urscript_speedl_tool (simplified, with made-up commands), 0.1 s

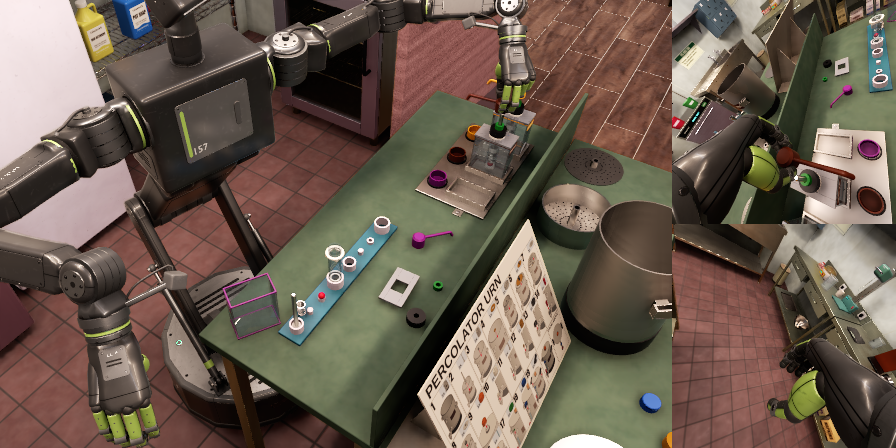R -279 801 386, 0 100 -1, 30 -1 -95, 50, tips 15 14 124, 21 79 125, 4 80 125, -12 80 122, -27 82 109. L 394 824 1173, 0 100 -1, -10 1 99, 22, tips 15 -27 124, 24 -64 126, 6 -64 125, -10 -43 56, -22 -42 51. Base. Camera 1066, -1 73 69, 100 1 0

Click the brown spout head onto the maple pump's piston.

right: speedl(in_tool([0.000, 0.000, 0.000, 0.00, 0.00, 0.00]), a=5)
right: rq_move(121)
right: set_thumb([0.000, 0.000, 0.000])
right: set_index([0.000, 0.000, 0.000])
right: set_middle([0.000, 0.000, 0.000])
right: set_ring([0.000, 0.000, 0.000])
right: set_little([0.000, 0.000, 0.000])
left: speedl(in_tool([-0.035, 0.057, -0.015, 0.00, 0.00, 0.00]), a=5)
left: rq_move(239)
left: set_thumb([0.005, -0.020, 0.000])
left: set_index([0.006, 0.009, 0.000])
left: set_middle([0.000, 0.000, 0.000])
left: set_ring([0.000, 0.000, 0.000])
left: set_little([0.000, 0.000, 0.000])
set_base([0.000, 0.000, 0.00])
